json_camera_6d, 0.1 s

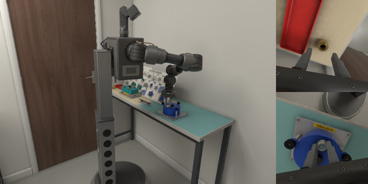R 244 106 1475, -1 95 31, -92 -13 37, 23. L -295 -122 2187, -1 95 30, -69 21 -70, 52. Base. Camera 639, 1 -95 -30
{"right": {"position": [0.244, 0.106, 1.475], "rotation": [-0.393, 0.276, -0.877, -0.920, -0.132, 0.370], "gripper": 0.023}, "left": {"position": [-0.295, -0.122, 2.187], "rotation": [0.727, 0.217, -0.651, -0.686, 0.211, -0.696], "gripper": 0.052}, "base": [0.000, 0.000, 0.000]}

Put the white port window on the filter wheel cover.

{"right": {"position": [0.244, 0.106, 1.474], "rotation": [-0.392, 0.273, -0.878, -0.920, -0.132, 0.370], "gripper": 0.014}, "left": {"position": [-0.295, -0.113, 2.188], "rotation": [0.727, 0.217, -0.651, -0.686, 0.211, -0.696], "gripper": 0.052}, "base": [0.000, 0.000, 0.000]}
